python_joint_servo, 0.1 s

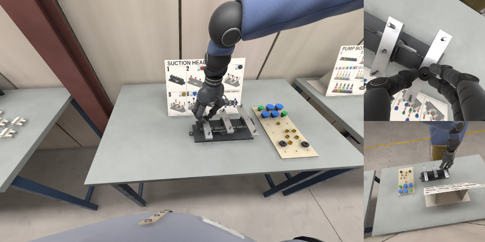R joints 122 25 -110 129 -68 18 66, 558 -36 130, 0 0 -100, -60 80 -1, 19, tips 0 -23 177, 15 19 178, -15 19 178. Torso joints 613. Base. Camera 133 8 576, 65 10 -76, 16 -99 0
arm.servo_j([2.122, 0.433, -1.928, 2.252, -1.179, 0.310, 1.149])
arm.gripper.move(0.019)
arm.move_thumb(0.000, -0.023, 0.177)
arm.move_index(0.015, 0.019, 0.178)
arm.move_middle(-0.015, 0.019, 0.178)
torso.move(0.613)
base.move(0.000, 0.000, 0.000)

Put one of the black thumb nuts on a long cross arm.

arm.servo_j([2.106, 0.436, -1.908, 2.252, -1.198, 0.310, 1.585])
arm.gripper.move(0.005)
arm.move_thumb(0.000, -0.013, 0.173)
arm.move_index(0.015, 0.014, 0.176)
arm.move_middle(-0.015, 0.012, 0.176)
torso.move(0.614)
